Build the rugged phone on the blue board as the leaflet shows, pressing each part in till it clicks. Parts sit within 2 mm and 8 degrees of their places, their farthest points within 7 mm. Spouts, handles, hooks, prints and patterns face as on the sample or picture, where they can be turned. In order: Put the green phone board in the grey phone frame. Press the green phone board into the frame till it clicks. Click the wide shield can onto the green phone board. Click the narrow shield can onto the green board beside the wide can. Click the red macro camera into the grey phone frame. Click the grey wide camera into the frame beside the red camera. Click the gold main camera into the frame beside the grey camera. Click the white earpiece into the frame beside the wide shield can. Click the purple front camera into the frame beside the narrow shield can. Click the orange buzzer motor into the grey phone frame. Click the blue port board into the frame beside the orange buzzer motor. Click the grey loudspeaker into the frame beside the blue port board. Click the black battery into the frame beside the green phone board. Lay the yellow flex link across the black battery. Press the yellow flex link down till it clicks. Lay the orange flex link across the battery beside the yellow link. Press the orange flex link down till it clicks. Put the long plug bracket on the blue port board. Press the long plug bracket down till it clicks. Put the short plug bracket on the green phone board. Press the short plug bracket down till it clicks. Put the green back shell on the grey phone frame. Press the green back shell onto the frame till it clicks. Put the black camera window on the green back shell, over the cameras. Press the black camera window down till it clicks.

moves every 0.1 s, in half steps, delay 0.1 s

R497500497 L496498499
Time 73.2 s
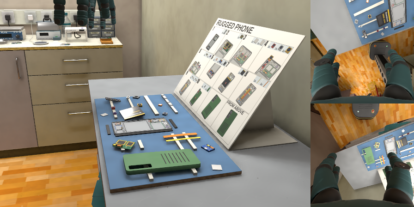C522 R465511381500600500513500599112t519434631i519566631m481566631r481434631e406467334 L454526495500600500487500401112t519566631i519434631m481434631r481566631e385478528

B503500504
B511500513
B522501526
R504502499 B533502538
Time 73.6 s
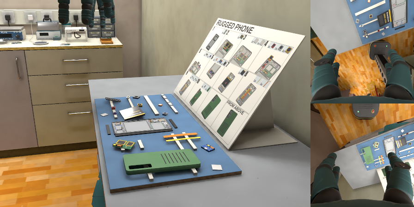C522 R469510385500600500509500600112t519434631i519566631m481566631r481434631e413468336 L453526499500600500491500400112t519566631i519434631m481434631r481566631e385478529

B542502547
B548503554
B550503558
L496498499 B550504559
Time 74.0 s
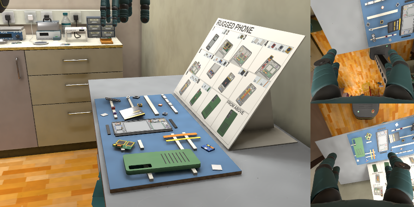C522 R493511404500600500494500600112t519434631i519566631m481566631r481434631e443468347 L460526514499600500506500400112t519566631i519434631m481434631r481566631e386478534

B548503556
B543503550
B535502541
B525501530
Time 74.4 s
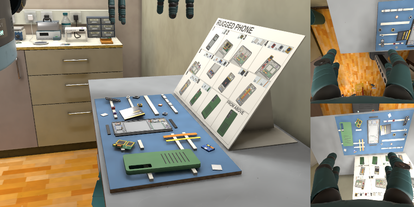C522 R510511427500600499479501598112t519434631i519566631m481566631r481434631e469467362 L462526531500600499521500402112t519566631i519434631m481434631r481566631e385478539

B515500517
R492496493
hold
hold
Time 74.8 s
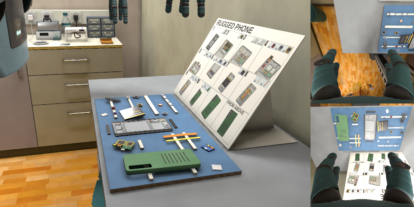C522 R513511431500600500476500597112t519434631i519566631m481566631r481434631e474467365 L461526533500600500524500403112t519566631i519434631m481434631r481566631e385479539

hold
hold
hold
hold
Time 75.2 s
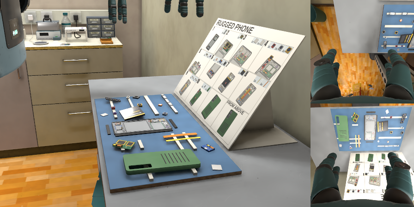C522 R513511431500600499476501597112t519434631i519566631m481566631r481434631e475467365 L461526534500600499524500403112t519566631i519434631m481434631r481566631e385478539

hold
hold
hold
hold
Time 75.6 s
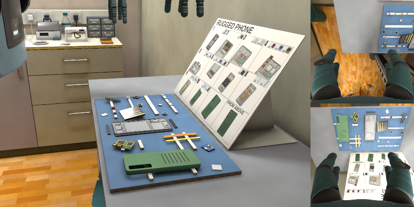C522 R513511431500600500476500597112t519434631i519566631m481566631r481434631e475467365 L461526533500600500524500403112t519566631i519434631m481434631r481566631e385478539

hold
hold
L493502502500492500500
L486506510498478499500
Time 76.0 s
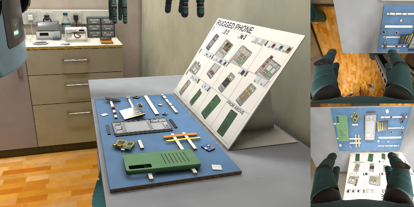C522 R513511431500600500476500597112t519434631i519566631m481566631r481434631e475467365 L461526533500600500524500403112t519566631i519434631m481434631r481566631e385478539

L478516522498460499500e479520506
L471528533496442499500e470532509
L466542535494426498500e463546511
L465556531490412499500e464560514
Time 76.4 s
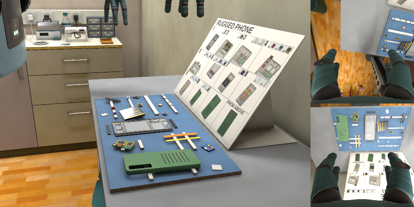C522 R513511431500600500476500597112t519434631i519566631m481566631r481434631e475467365 L458529537501600498545498410112t519566631i519434631m481434631r481566631e382481540

L469570518487402502500e472572514
L481582500486398506500e487580515
L496588478484398510500e503588516
L516590455486400512500e521594513
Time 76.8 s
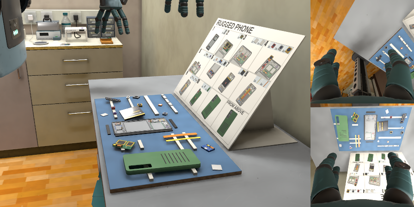C522 R513511431500600500476500597112t519434631i519566631m481566631r481434631e475467365 L454542540502599490587493452112t519566631i519434631m481434631r481566631e377495543

Re501504503 L534584433489406513500e543594511
L547574416493414515500e564588510
L557558407500422513500e578566506
L560544402507430513500e590546501
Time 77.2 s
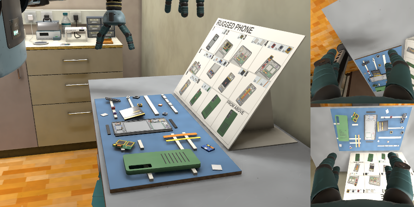C522 R513511431500600500476500597112t519434631i519566631m481566631r481434631e475468365 L460555529501599486600499499112t519566631i519434631m481434631r481566631e384509545

L559530407512440510500e587526498
L551518418517448507500e583514495
L542510434518456504500e576500492
L531504447516464501500e559492493
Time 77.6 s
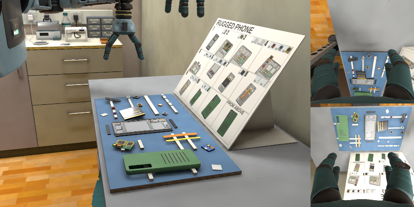C522 R513511431500600500476500597112t519434631i519566631m481566631r481434631e475468365 L469559516499600493596503529112t519566631i519434631m481434631r481566631e397512544

L522500463515474498500e546488494
L514498477
L506498487507492498500
L500498494503496499500
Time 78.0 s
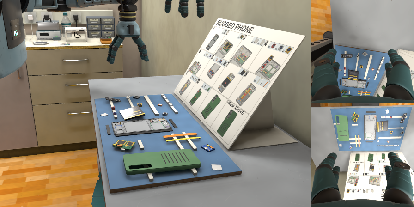C522 R513511431500600500476500597112t519434631i519566631m481566631r481434631e475468365 L472559512500600499592501539112t519566631i519434631m481434631r481566631e402511543

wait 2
L499498497
hold
Rt500507500i500493500m500493500r500507500
R495506494500498500500t500512500i500488500m500488500r500512500
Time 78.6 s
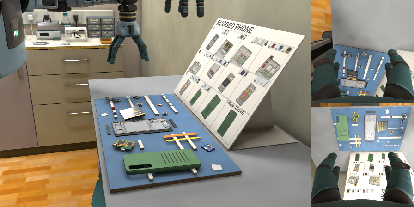C522 R513511431500600500476500597112t519434631i519566631m481566631r481434631e475468365 L473559512500600500591500541112t519566631i519434631m481434631r481566631e403510543

R490516493501494498500t500511500i500489500m500489500r500511500
R480532490501486498500t500511499i500489499m500489499r500511499
R473548485501478496500t500511500i500489500m500489500r500511500
R464570480501470496500t500511500i500489500m500489500r500511500
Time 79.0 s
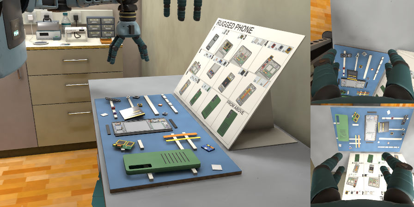C522 R511514430501600500472501596086t519450631i519552631m481552631r481448631e475468363 L473559512500600500591500541112t519566631i519434631m481434631r481566631e403510543

R455588475503462497500t500512500i500488500m500488500r500512500
R446606472503456497500t500512500i500489500m500489500r500511500
R441616469504450495500t500512500i500489500m500489500r500511500e510530440
R437622467504448495500t500511500i500488500m500488500r500512500
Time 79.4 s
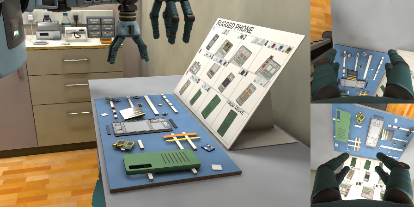C522 R504530427504600501450501587055t519466631i519537631m481537631r481463631e477472353 L473559512500600500591500541112t519566631i519434631m481434631r481566631e403510543

R437624467506446495500t500505500i500489500m500489500r500511500
R434624469506446495500t500504500i500495500m500495500r500505500
R436626469506446495500i500498499m500498499r500502499
R436624469506446495500t500508498i500490497m500490497r500510497
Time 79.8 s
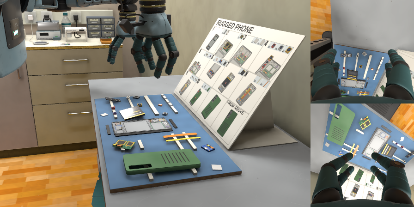C522 R494550422506600505427501568039t519473631i519528631m481528631r481472631e479479345 L473559512500600500591500541112t519566631i519434631m481434631r481566631e403510543

R436624469507448498500t500501500i500498500m500498500r500502500
R438618470507450498500e509546478
R444608472507454498500
R452592474505460497500
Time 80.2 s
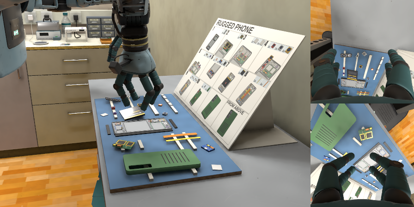C522 R486568418506599510413500548034t519475631i519525631m481525631r481475631e480485342 L473559512500600500591500541112t519566631i519434631m481434631r481566631e403510543

R460574479504468499500
R471554485503476499500
R480536490502484501500
hold
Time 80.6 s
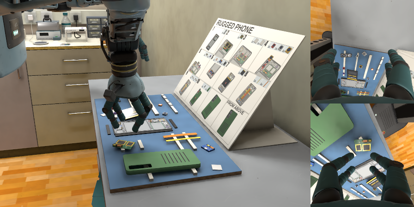C522 R480580415504599513405500531036t519474631i519526631m481526631r481474631e481491340 L473559512500600500591500541112t519566631i519434631m481434631r481566631e403510543

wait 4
R498500499
R499500497
hold
hold
R499508497
R499520497
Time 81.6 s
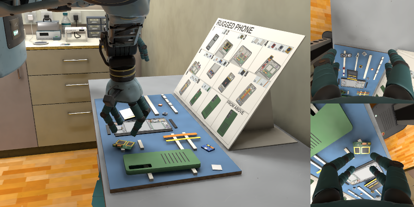C522 R479581415504599513405500530036t519474631i519526631m481526631r481474631e481491340 L473559512500600500591500541112t519566631i519434631m481434631r481566631e403510543

R499530497
R499532497
R499528497501500498500
R499522497
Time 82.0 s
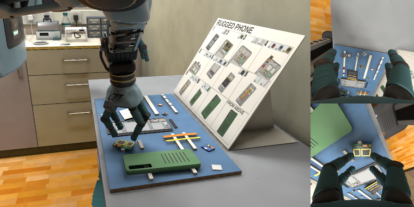C522 R479585415504599513405500530036t519474631i519526631m481526631r481474631e482494341 L473559512500600500591500541112t519566631i519434631m481434631r481566631e403510543

R499514497
R499508497
R499504497
hold
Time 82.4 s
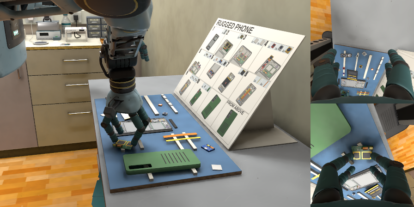C522 R479588415504599513405500530036t519474631i519526631m481526631r481474631e482495341 L473559512500600500591500541112t519566631i519434631m481434631r481566631e403510543

hold
Rt500505500i500495500m500495500r500505500
hold
Rt500506500i500495500m500495500r500505500
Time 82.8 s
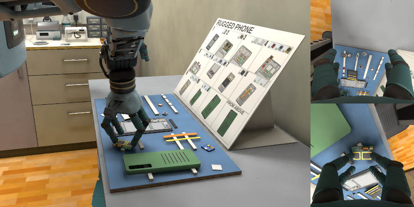C522 R479588415504599513405500530033t519476631i519525631m481524631r481476631e482495341 L473559512500600500591500541112t519566631i519434631m481434631r481566631e403510543

Rt500506500i500494500m500495500r500505500
Rt500501500i500499500m500495500r500505500
Rm500495500r500505500
Rt500500499m500495500r500505500
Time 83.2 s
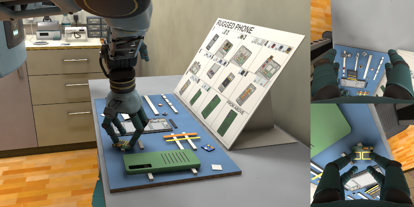C522 R479588415504599513405500530028t519479632i519523632m481518631r481482631e482495341 L473559512500600500591500541112t519566631i519434631m481434631r481566631e403510543

Rm500495500r500505500
Rm500495500r500505500
Rm500495500r500505500
Rm500495500r500505500
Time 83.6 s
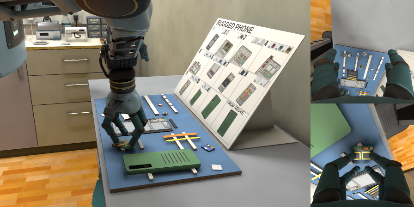C522 R479588415504599513405500530029t519478631i519523632m481513631r481488631e482495341 L473559512500600500591500541112t519566631i519434631m481434631r481566631e403510543

Rm500495500r500505500
Rm500495500r500505500
Rt500502500i500496499m500497499r500503499
Rt500506498i500489497m500492496r500508496
Rt500511496i500482494m500486492r500514492
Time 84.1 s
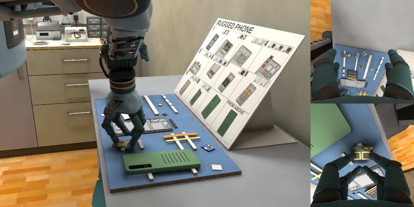C522 R479588415504599513405500530028t519478631i519523632m481507631r481493631e482495341 L473559512500600500591500541112t519566631i519434631m481434631r481566631e403510543

Rt500513495i500479492m500484491r500516491
Rt500512496m500485492r500515492
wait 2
R498490499
R500482500500502500500
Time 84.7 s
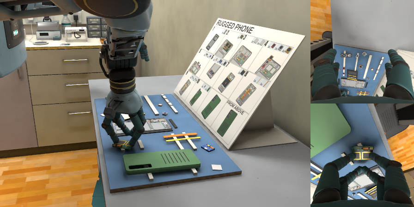C522 R479588415504599513405500530028t519478631i519523632m481505630r481495630e482495341 L473559512500600500591500541112t519566631i519434631m481434631r481566631e403510543

R505470506500508500500e497482501
R511468512500516500500e499480508
R524472529500534500500e506486529
R540482546500552500500e511494543
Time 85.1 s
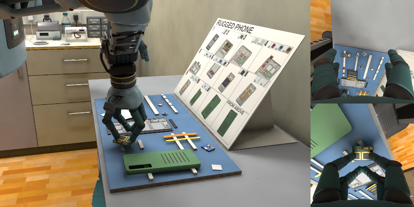C522 R480585415505599513406500533028t519478631i519522631m481505630r481495630e482493341 L473559512500600500591500541112t519566631i519434631m481434631r481566631e403510543

R554492561500568500500e516506564
R564498570502580501500e516510576
R570500577503586499500
R570502579501588498500
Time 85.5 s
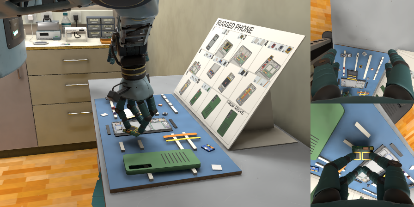C522 R488583424508599510421500561028t519478631i519522631m481505630r481495630e484493350 L473559512500600500591500541112t519566631i519434631m481434631r481566631e403510543

R566506575501586498500
R562510570501578498500
R548512553503562499500
R534512538503544499500
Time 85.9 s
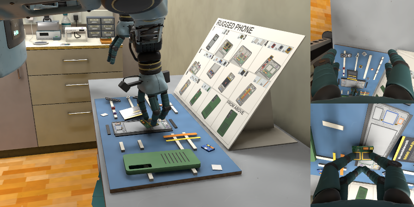C522 R500584437512599504461501592028t519478631i519522631m481505630r481495630e485497367 L473559512500600500591500541112t519566631i519434631m481434631r481566631e403510543

R519506521503526499500
hold
R502500501
hold
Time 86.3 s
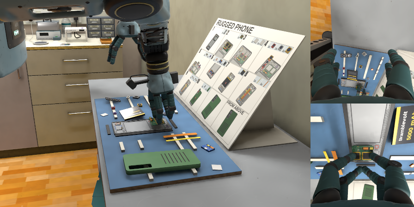C522 R503585441513599503475500597028t519478631i519522631m481505630r481495630e485499370 L473559512500600500591500541112t519566631i519434631m481434631r481566631e403510543

hold
R501504498
R501510496500496500500
R501512496
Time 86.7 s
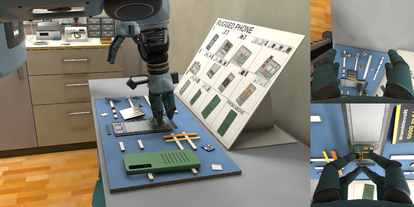C522 R504586441513599503475500597028t519478631i519522631m481505630r481495630e485499370 L473559512500600500591500541112t519566631i519434631m481434631r481566631e403510543

R499514497
R499512497
hold
R499504497
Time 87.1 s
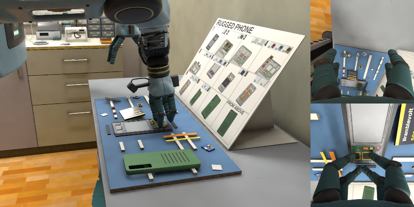C522 R504588441513599503474500597028t519478631i519522631m481505630r481495630e485500371 L473559512500600500591500541112t519566631i519434631m481434631r481566631e403510543

Ri500480493m500486492r500514492
Rt500509498i500485496m500494496r500506496
Rt500502499i500495498m500508500r500492500
Rt500497500i500502499m500518501r500482501
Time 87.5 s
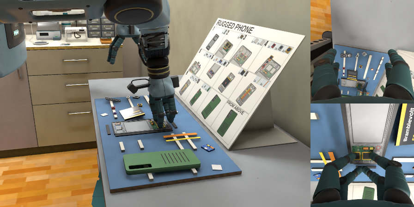C522 R504588441513599503474500597028t519479631i519523631m481506630r481494630e485500371 L473559512500600500591500541112t519566631i519434631m481434631r481566631e403510543

Rt500496501i500503500m500518502r500482502
Rt500496501i500503500
Rt500498500i500503500m500507500r500493500
Rm500503500r500497500
